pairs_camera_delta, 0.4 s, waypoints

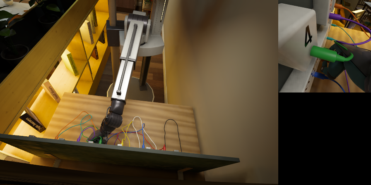R -239 321 791, 1 91 42, -98 -7 16, 0, tips 14 37 105, 20 56 102, 7 32 70, -8 29 64, -17 31 56. Base. Camera 899, 9 -58 -81

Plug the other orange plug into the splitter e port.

position x=+1 y=+8 z=-4 rotation rx=-2.0 ry=-0.8 rz=-0.9 grip=+1 thumb thumb_x=+7 thumb_y=+27 thumb_z=-23 index index_x=+5 index_y=-22 index_z=-19 middle middle_x=+0 middle_y=+0 middle_z=+0 ring ring_x=+0 ring_y=+0 ring_z=-1 little little_x=+1 little_y=+0 little_z=+0 | base forward=+0 left=+0 turn_left=+0.0
